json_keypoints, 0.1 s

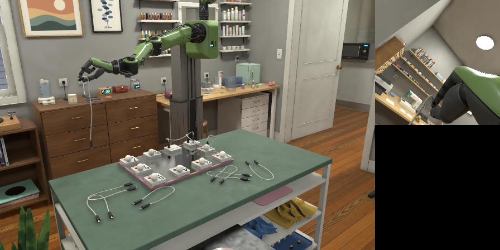R 88 -952 1239, -46 -66 -60, -21 -57 79, 1, tips 14 35 124, 16 58 125, 6 44 66, -10 42 58. Base. Camera 1286 -1674 1415, -61 73 -29, 77 64 -2
{"arm": {"points": [143.6, -873.6, 1310.8, 90.3, -946.3, 1230.9, 86.0, -958.3, 1247.4], "thumb": [13.9, 35.2, 124.4], "index": [15.8, 57.5, 125.5], "middle": [6.4, 44.5, 66.2], "ring": [-9.8, 41.6, 58.4]}, "base": [0.0, 0.0, 0.000]}

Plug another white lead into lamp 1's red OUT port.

{"arm": {"points": [162.7, -867.8, 1310.4, 113.2, -941.6, 1229.2, 109.1, -953.4, 1244.8], "thumb": [14.6, 41.3, 122.6], "index": [17.2, 52.6, 124.2], "middle": [6.3, 44.5, 65.5], "ring": [-9.8, 42.1, 58.1]}}
